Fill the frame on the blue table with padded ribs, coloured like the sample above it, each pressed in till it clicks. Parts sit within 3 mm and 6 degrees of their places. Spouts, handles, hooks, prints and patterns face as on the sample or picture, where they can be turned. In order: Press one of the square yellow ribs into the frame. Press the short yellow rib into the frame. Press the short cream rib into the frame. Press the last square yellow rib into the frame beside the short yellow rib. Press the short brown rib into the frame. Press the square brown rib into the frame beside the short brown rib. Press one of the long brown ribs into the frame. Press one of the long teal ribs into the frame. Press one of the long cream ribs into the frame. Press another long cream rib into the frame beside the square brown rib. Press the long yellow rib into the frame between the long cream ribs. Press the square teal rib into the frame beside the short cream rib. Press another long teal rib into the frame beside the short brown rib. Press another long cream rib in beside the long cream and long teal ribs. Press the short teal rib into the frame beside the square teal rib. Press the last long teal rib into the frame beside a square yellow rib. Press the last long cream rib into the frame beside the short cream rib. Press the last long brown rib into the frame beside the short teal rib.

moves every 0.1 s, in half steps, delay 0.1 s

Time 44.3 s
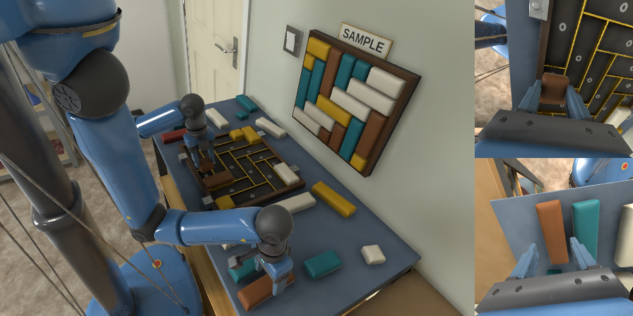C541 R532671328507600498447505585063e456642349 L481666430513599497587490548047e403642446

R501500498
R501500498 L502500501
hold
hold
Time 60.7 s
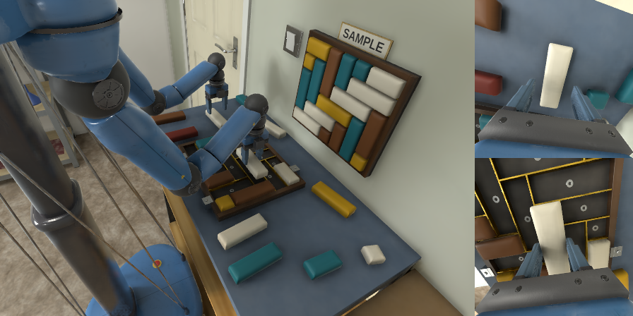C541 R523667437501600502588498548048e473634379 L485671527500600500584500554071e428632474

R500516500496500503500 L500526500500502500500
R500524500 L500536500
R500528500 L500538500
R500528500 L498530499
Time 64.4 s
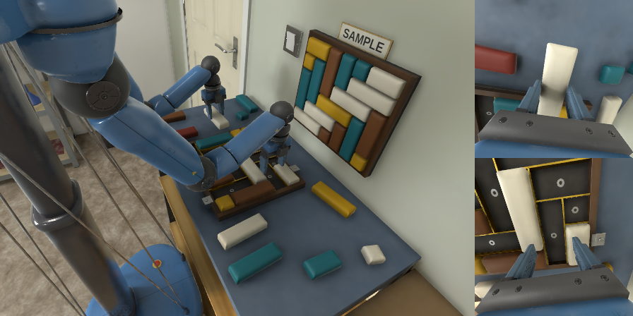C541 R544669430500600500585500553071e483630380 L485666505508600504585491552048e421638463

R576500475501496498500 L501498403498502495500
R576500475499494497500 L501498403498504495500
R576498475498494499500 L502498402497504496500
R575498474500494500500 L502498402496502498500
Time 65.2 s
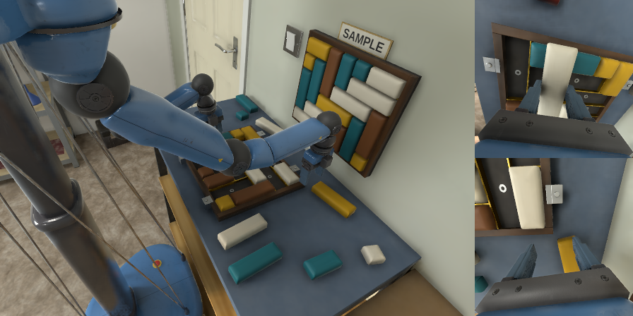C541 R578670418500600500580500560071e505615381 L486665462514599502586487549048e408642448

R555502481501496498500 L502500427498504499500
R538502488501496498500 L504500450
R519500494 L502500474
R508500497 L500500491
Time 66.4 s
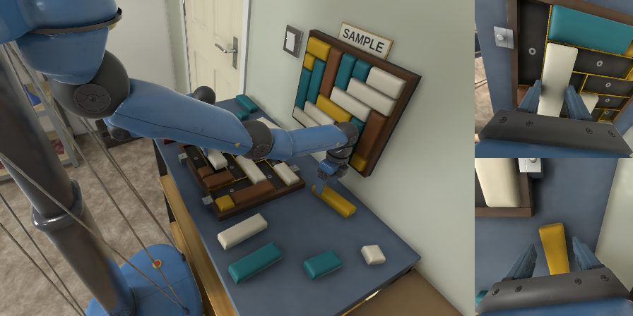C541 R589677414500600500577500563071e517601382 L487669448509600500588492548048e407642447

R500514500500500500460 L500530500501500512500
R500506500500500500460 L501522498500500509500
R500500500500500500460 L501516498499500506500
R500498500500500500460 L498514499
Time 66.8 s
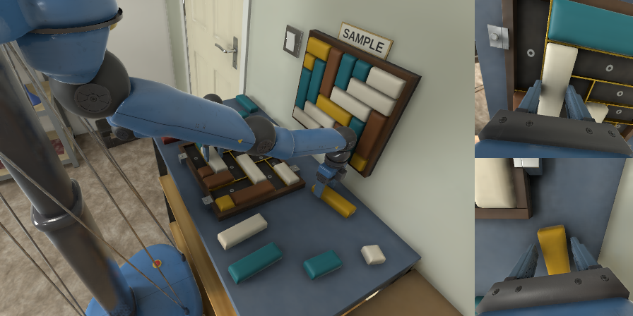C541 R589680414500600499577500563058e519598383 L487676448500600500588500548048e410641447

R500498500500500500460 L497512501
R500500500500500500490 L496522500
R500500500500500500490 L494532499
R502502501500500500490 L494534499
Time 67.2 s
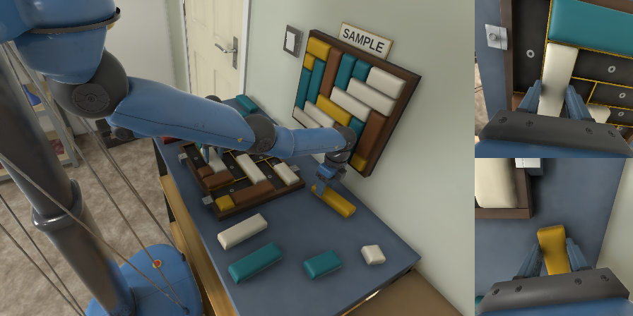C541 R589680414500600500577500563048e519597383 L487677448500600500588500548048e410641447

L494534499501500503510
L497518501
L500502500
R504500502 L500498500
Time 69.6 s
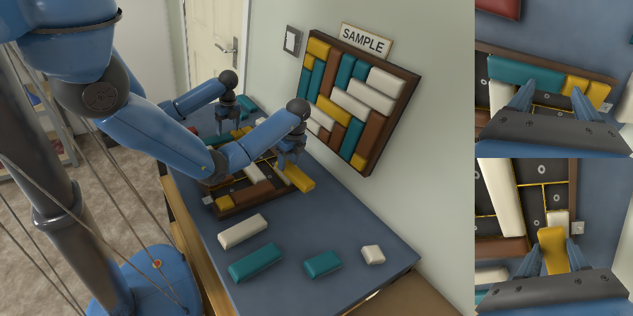C541 R552665430502600502582498557048e491625382 L500670487500600500584500555071e428636458

R403502539502504501500 L530494590502496501500
R400502540502506501500 L530498590503494499500
R402500541500506500500 L530498590501494498500
R403500539500506500500 L528498589501496498500
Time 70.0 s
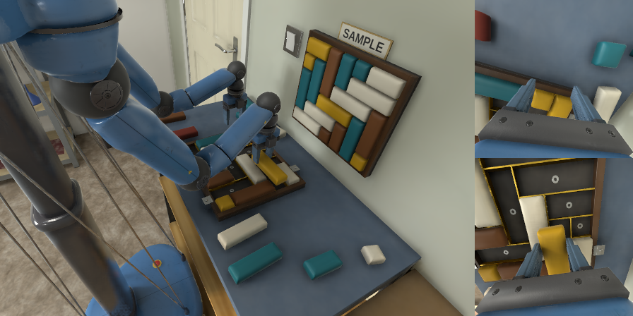C541 R530665438502600503584497553048e478631382 L506670507499600500582501558071e438630468

R403502539502506501500 L529500587501496498500
R405504539502504501500 L530502586501494498500
R414504534502504501500 L526504579503494499500
R429502528502504501500 L522504566503496499500
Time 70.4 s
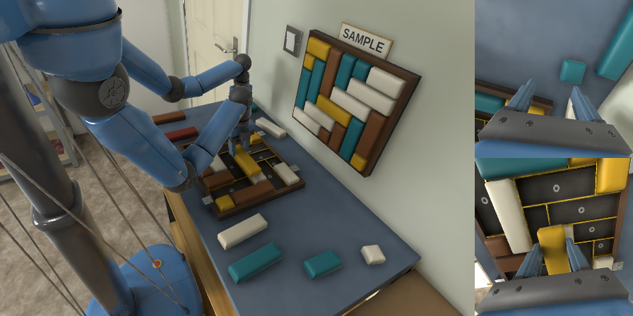C541 R509666447503600503586496550048e469634382 L513670527500600499579501561071e447621480

R452500518502504501500 L516502542
R474500511 L509500523500498500500
R489500503 L503500508
L502500501
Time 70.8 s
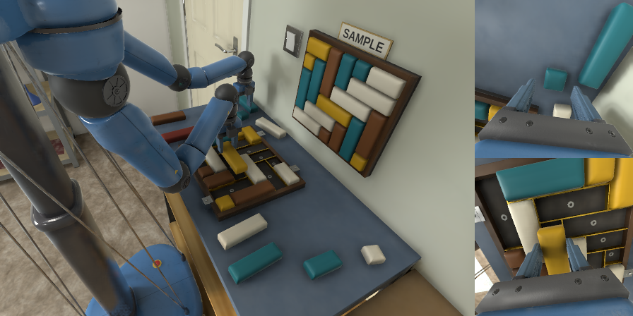C541 R500666451502600504588496548048e464635382 L515671535499600500578501562071e452612487

hold
hold
R499506502496502503500 L500512500501500498500
R501514503494502503500 L499526502501502498500
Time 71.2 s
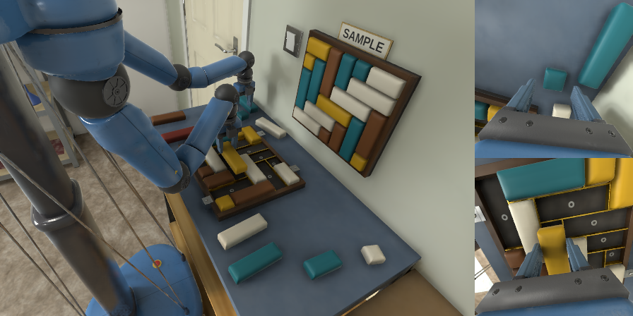C541 R500666451502600504588496548048e464635382 L516671535500600500578500562071e452612487

R501520503495500502500 L499536502
R502526501496500503500 L502538501500502500500
R500524500 L500528500
R500516500 L500516500501502498460
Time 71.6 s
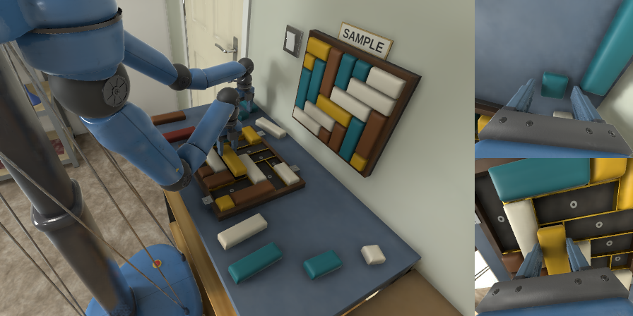C541 R500671452500600500588500547048e465634383 L516679536500600500579500561071e452612487

R499510497 L500506500501500498460
R499506497500500500510 L498500499500500500460
R500504500498500499508
L500500500500500500460
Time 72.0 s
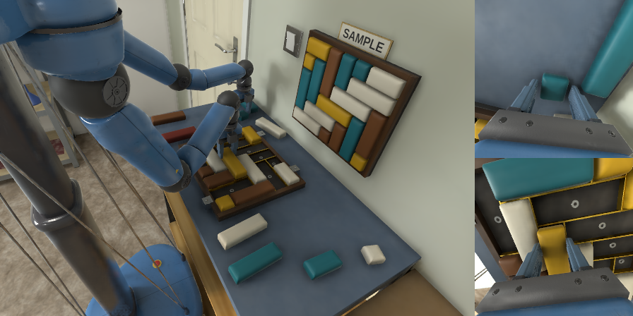C541 R500674451500600500588500547048e465635383 L516680536500600500579499561049e452612487

L500500500500500500460
L500500500500500500490
L501500498500500500490
L501500498500500500490
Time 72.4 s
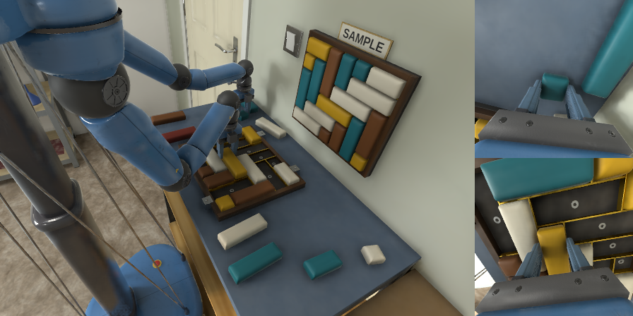C541 R501674451500600499588500547056e465635383 L516680536500600500579499561047e452612487

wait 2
R498498499
R500496500500500500466
R503494495
R506494489
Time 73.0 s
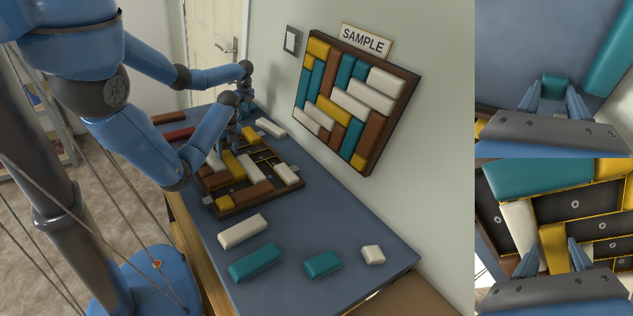C541 R501673451500600499588500547056e465635383 L516680536500600500579499561047e452612487

R510496481
R515498472
R517500468
R517500468
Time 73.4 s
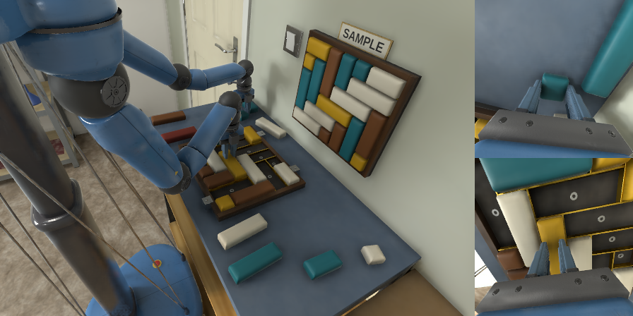C541 R503672447500600499588500547022e465635381 L516680536500600500579499561047e452612487

R512500477
R506498489
R502500496
hold
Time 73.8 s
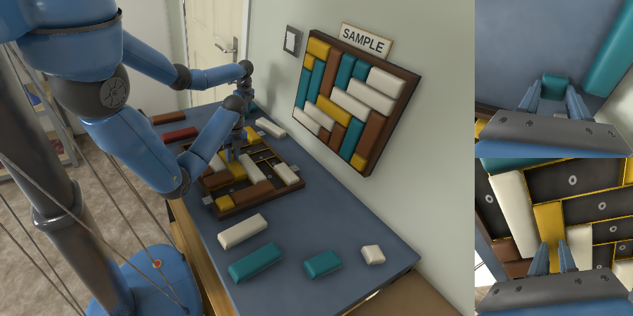C541 R505672442500600499588500547022e465636378 L516680535500600500579499561047e452612487

R500500500
hold
R500500500 L499498502
R500506500 L499490502
R498516499 L500480500
R497526496 L499466497
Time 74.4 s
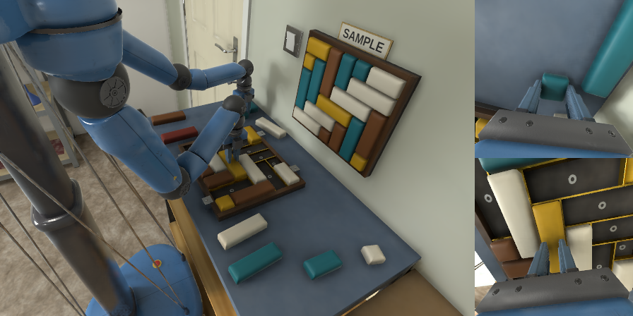C541 R505673442500600499588500547022e465637378 L516679536500600500579500561047e452612487

R497532494 L500454496
R495538493500502500500 L506450489
L511456479499502502500
R497516496 L519470465
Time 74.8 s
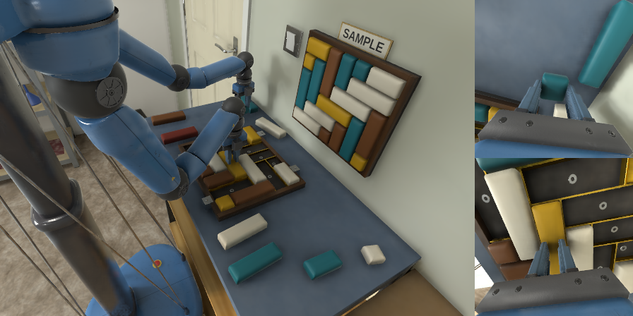C541 R505674442501600501588499547021e464636377 L516670534501600501579499561047e452613486

R499494497 L524484454500502500500
R499486497499500502500 L523492447500504500500
R499484493501496498500 L520496440
R502486479504486497500 L517496437500502500500
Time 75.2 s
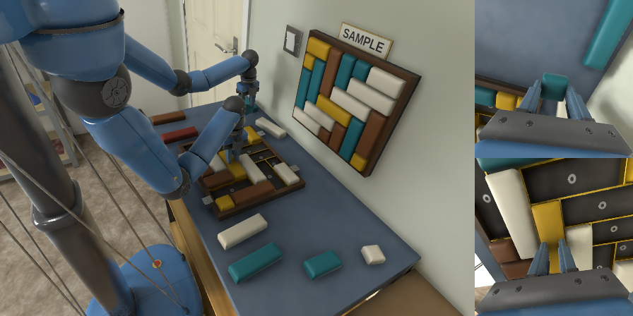C541 R506673442499600499588501547022e465637377 L520666525500600500581500559047e453615481

R504486462505474496540 L518498439500504500500
R512490443503468495540 L520500440
R517498428503464495540 L522502441498502499500
R518500419501462494540 L523500442498504499500
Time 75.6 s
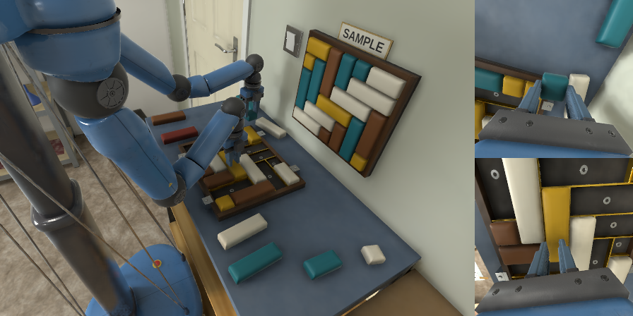C541 R507670434503600502579497561022e462639371 L524665511500600501582499558047e454617475

R518500414499462493540 L523498442500504500500
R518500414498462495538 L522500441
R517500416497462496500 L520500440500502500500
R517500416496462495500 L520500440500504500500
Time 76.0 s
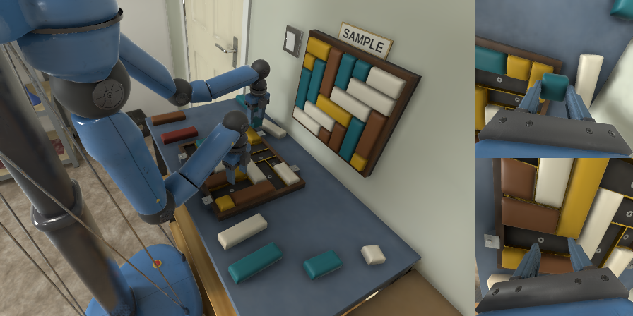C541 R511670416506600504557493582061e456641360 L530665499500600501583499556047e456618469

R517500416494462495500 L522500441
R517500416493462496500 L521500443498502499500
R518500414495462497500 L521498443498504499500
R518500414495462497500 L522500441500504500500
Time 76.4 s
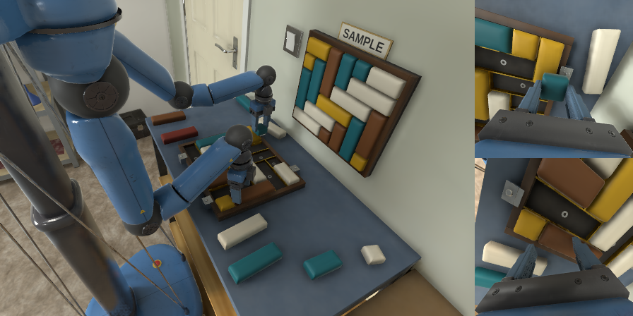C541 R515670395508600503528495596071e448642351 L535665484500600500584500554047e458618462

R517500416492462498500 L522500441
R517498416492462498500 L522498441500504500500
R518498414494464499500 L522500441
R519500415494464499500 L522500441
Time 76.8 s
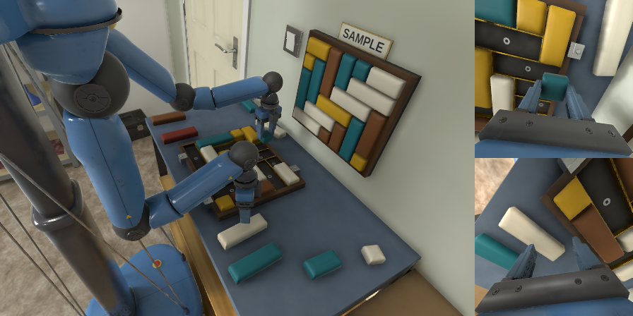C541 R519670376508600501499499600071e444642350 L540665471500600500586500551047e462616457

R518500417494462499500 L521500443500502500500
R517498416494462499500 L521502443500504500500
R518498417494462499500 L519504442498504499500
R517500425496462500500 L518504448498504499500
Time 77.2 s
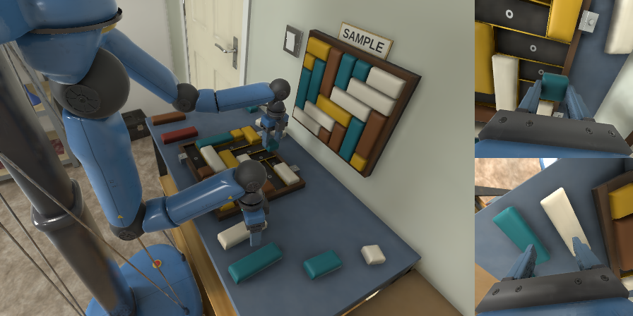C541 R522670360509600500475502597071e444642350 L544666460500600501587500550047e464613452

R515502438495464502500 L516506456
R511502458495474502500 L510504472500502500500
R505502478497484501500 L506502485
R502500492 L501502494
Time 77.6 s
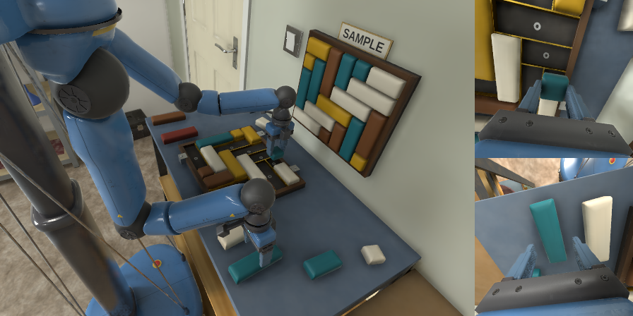C541 R525670346508600500451504587071e446642351 L547667450500600500588500548047e467611448

R501500498
hold
hold
R500512500500498504500 L499508502
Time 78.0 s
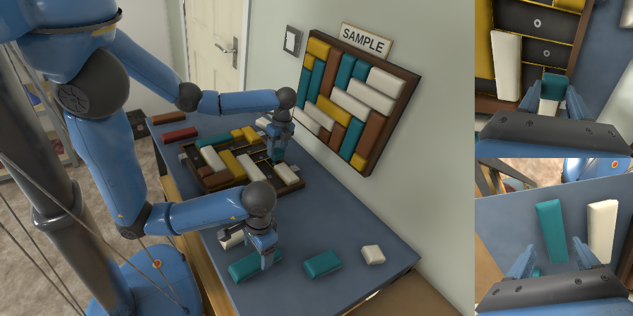C541 R525671345508600499449505586071e447642351 L547667449500600500588500548047e467610448

R498526499500496509500 L499518502
R500536500502498510500 L500526500
R499538502502500510500 L500528500
R499528502 L500524500
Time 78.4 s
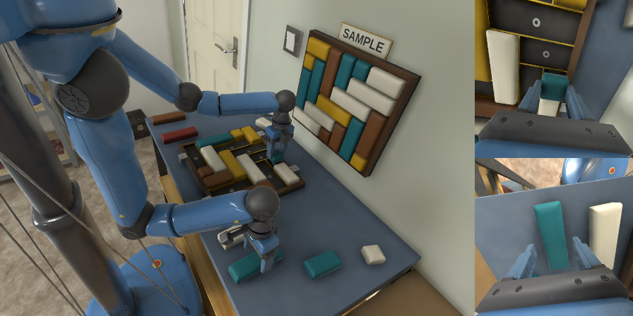C541 R525677345501600500447501585071e448642351 L547672450500600500588500548047e467610448

R500514500499500502460 L497520501
R498506499500500500460 L497516501
R498502499500500500460 L498516499
L500514500
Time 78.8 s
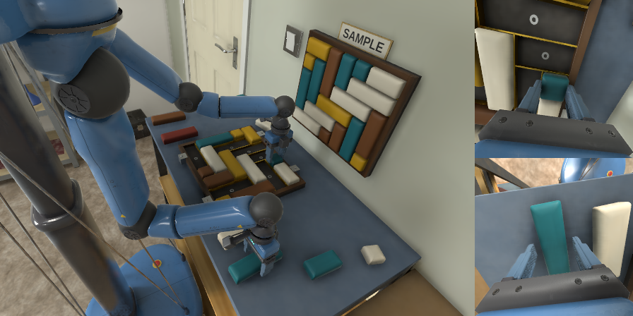C541 R525680345500600500447500585071e448642351 L547676450500600500588500548047e467610448

R500498500500500500460 L498516499
R502498501500500500490 L496530500
R502500501500500500490 L491546500
R504502502500500500490 L491552500
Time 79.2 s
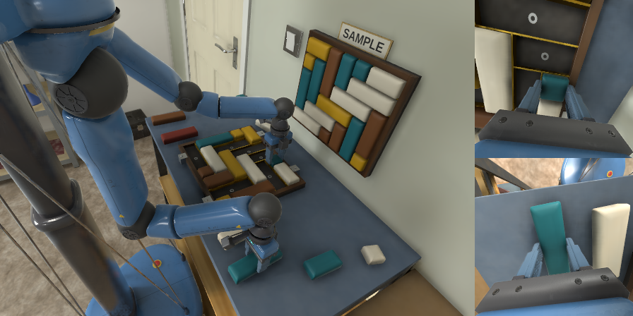C541 R525680345500600500447500585048e448642351 L547677450501600500588499548047e468609448

L491550500500500504510
L496526500
L498504499
L501496498
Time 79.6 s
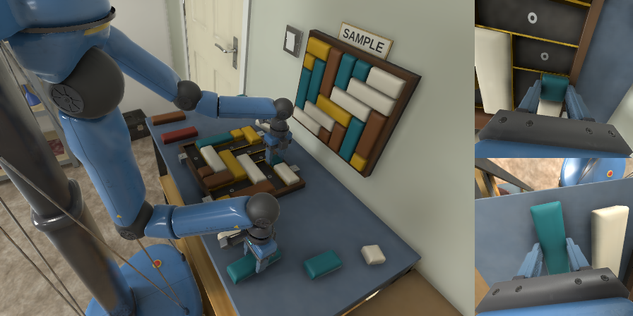C541 R524680345500600500447500585048e448642351 L547677450501600501588499548051e468610448

L503490499
hold
hold
hold
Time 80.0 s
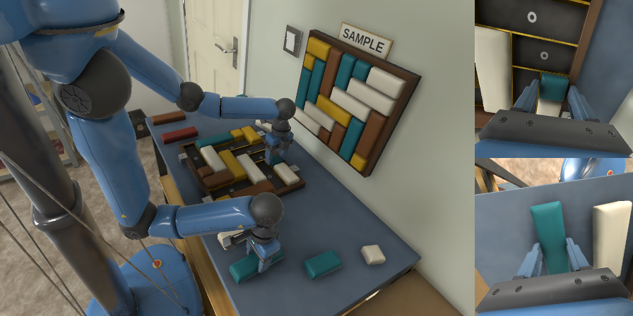C541 R525680345500600500447500585048e448642351 L547677450499600500588500548058e468610448

hold
hold
hold
hold
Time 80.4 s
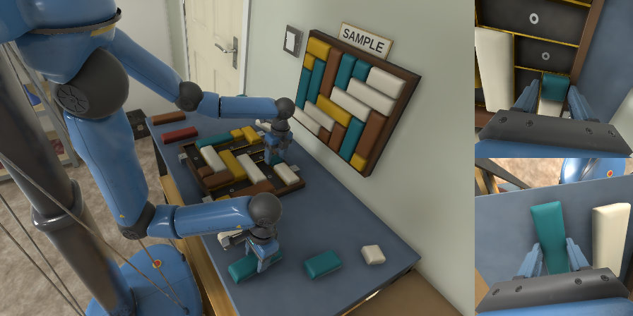C541 R525680345500600500447500585048e448642351 L547677450499600500588500548058e468610448

R498490499 L500494500
R498478499499500497500 L499486502
R497458501498500490500 L499478506
R495442504499500484500 L499472515501498498503
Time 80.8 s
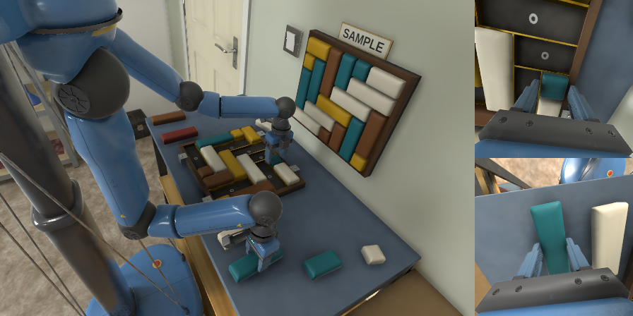C541 R525678345501600500447501585048e448642351 L547675450499600500588500548058e468610448

R492436520501500480500 L498472535502496496500
R485442537504500479500 L496478555502494496500
R479464561506502488500 L494490571502492496500
R476488580508502497500 L495496583504492497500
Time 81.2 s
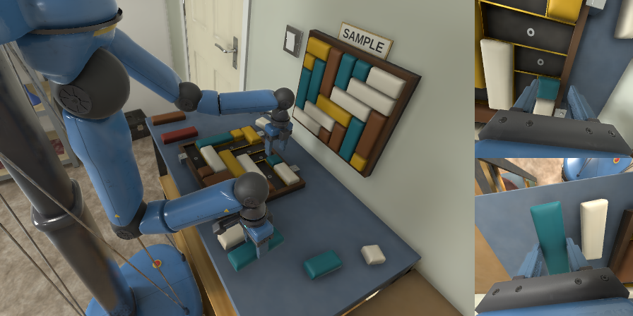C541 R523665349515599501448507585048e443642351 L547670457501600501587498550060e466611451

R475500591510500503500 L496500586505492496500
R473502594509502505500 L498500585503492495500
R473502594509502505500 L497500584503492495500
R472502596509502505500 L496498586505492496500
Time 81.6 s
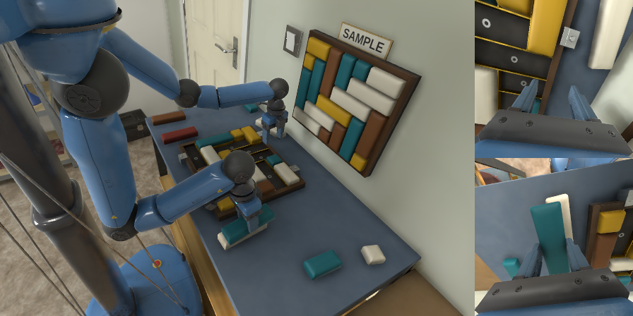C541 R517663371515599506449502586048e440642348 L546669478505600504583494556061e464612461

R472500596507502504500 L496498586505492496500
R472500596505500503500 L496498586503492495500
R471500598505500503500 L496502586502492496500
R472500596505502503500 L494504585504492497500
